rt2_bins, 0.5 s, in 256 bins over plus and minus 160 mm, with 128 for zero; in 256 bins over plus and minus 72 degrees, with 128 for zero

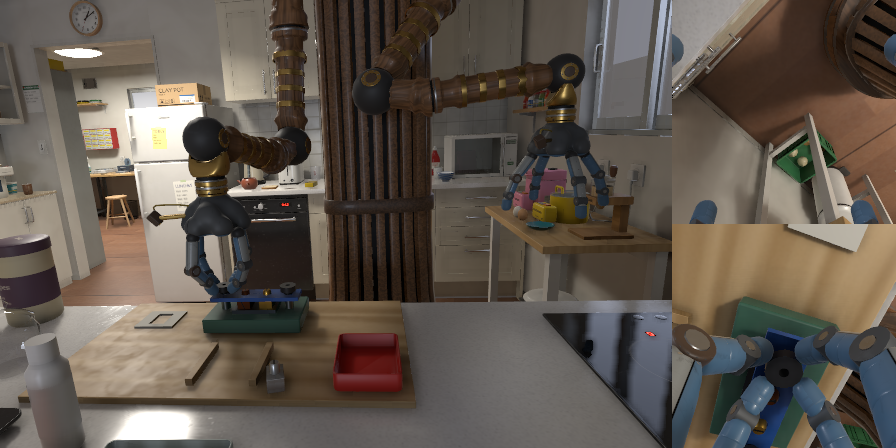R 530 -354 945, 0 0 -100, -86 51 0, 32, tips 0 -26 177, 26 0 177, -1 26 177, -25 -1 177. L 338 381 1044, 0 0 -100, 0 -100 0, 195, tips 0 110 179, 110 0 179, 0 -110 179, -110 0 179. Camera 1289 -91 1231, -97 -4 -22, -3 100 -5

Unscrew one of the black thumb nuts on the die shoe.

0 128 128 130 128 128 48 205 128 126 129 130 128 129 129 130 130 125 128 128 128 128 128 128 128 128 0 128 128 128 128 128 128 128 128 128 128 128 128
